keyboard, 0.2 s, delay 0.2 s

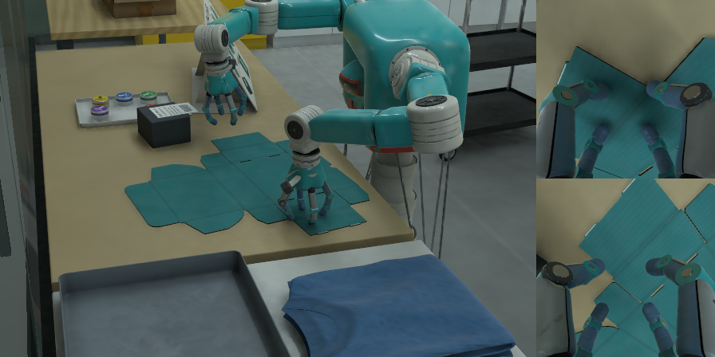R -89 733 1810, 17 98 9, 45 0 -89, 58, tips 0 -36 123, 35 0 123, 0 35 123, -36 0 123. L 105 815 1450, 6 100 1, -97 6 -25, 57, tips 0 36 122, 31 0 122, 0 -34 123, -32 0 122. Base. Camera 1629, 1 45 89, 100 -2 0

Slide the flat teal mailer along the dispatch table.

R> a1 f20 L> x5 thumb 0 -2 0 index -4 0 -1 middle 0 3 -1 ring 3 0 0
